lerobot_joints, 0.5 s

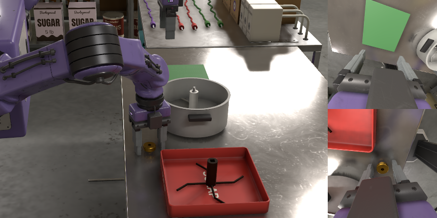R joints 126 33 46 117 90 69 -53, 428 -128 903, 0 0 -100, -98 -20 0, 54. L joints 138 42 43 86 -25 -100 58, 547 295 1066, 0 0 -100, 0 -100 0, 94. Torso joints 729. Base. Camera 258 -1228 1616, 16 86 -48, 98 -17 2
{"right_j1.pos": 125.8, "right_j2.pos": 32.9, "right_j3.pos": 46.3, "right_j4.pos": 117.2, "right_j5.pos": 90.4, "right_j6.pos": 68.9, "right_j7.pos": -53.2, "right_grip.pos": 58, "left_j1.pos": 137.7, "left_j2.pos": 42.5, "left_j3.pos": 42.9, "left_j4.pos": 86.4, "left_j5.pos": -25.3, "left_j6.pos": -100.1, "left_j7.pos": 58.3, "left_grip.pos": 100, "t1.pos": 729.3, "forward.pos": 0.0, "left.pos": 0.0, "turn_left.pos": 0.0}

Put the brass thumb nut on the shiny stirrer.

{"right_j1.pos": 128.3, "right_j2.pos": 33.9, "right_j3.pos": 47.2, "right_j4.pos": 117.6, "right_j5.pos": 92.0, "right_j6.pos": 71.5, "right_j7.pos": -55.3, "right_grip.pos": 21, "left_j1.pos": 137.8, "left_j2.pos": 42.6, "left_j3.pos": 42.9, "left_j4.pos": 86.5, "left_j5.pos": -25.3, "left_j6.pos": -100.1, "left_j7.pos": 58.4, "left_grip.pos": 100, "t1.pos": 729.4, "forward.pos": -0.2, "left.pos": 0.0, "turn_left.pos": 0.0}
